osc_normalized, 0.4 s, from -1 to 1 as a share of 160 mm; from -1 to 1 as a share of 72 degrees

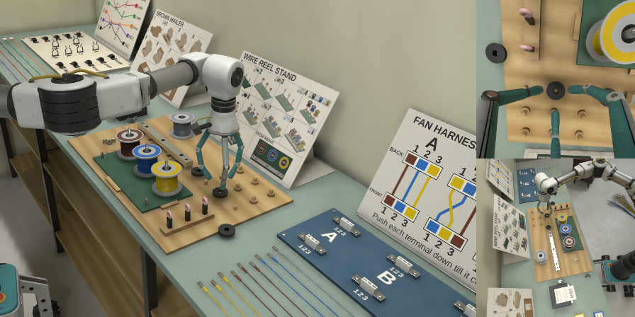R 712 -335 66, 0 0 -100, 23 97 0, 51, tips 0 -32 199, 27 16 200, -28 16 200. Base. Camera 295 -1312 747, 37 78 -50, 91 -40 5

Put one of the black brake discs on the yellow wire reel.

[-0.002, 0.001, -0.170, 0.000, 0.000, 0.000, 0.43, 0.000, 0.007, 0.000, -0.010, -0.007, 0.000, 0.010, -0.007, 0.000, 0.000, 0.000, 0.000]
